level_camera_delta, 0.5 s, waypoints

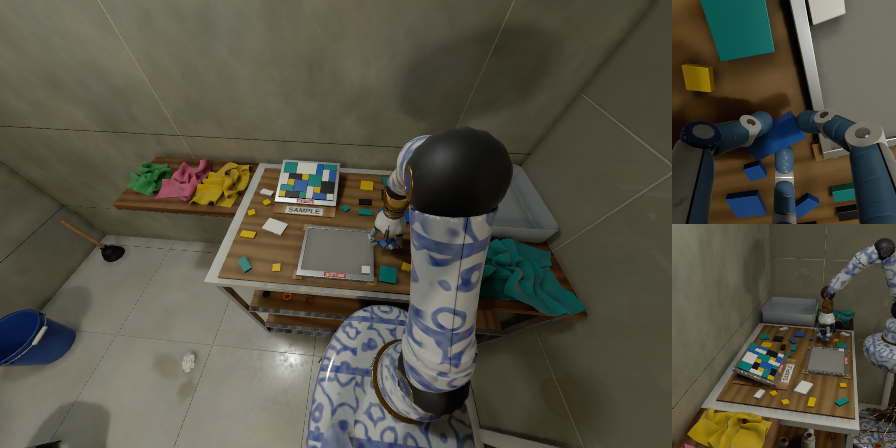R 162 631 403, 1 100 -2, -63 2 78, 27, tips 0 -20 146, 18 10 146, -21 12 147. Base. Head 6 53. Camera 703, 0 80 60, 100 0 0

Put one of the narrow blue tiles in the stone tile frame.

R403507439489524500485t500505499i494497498m508494497 B500500500
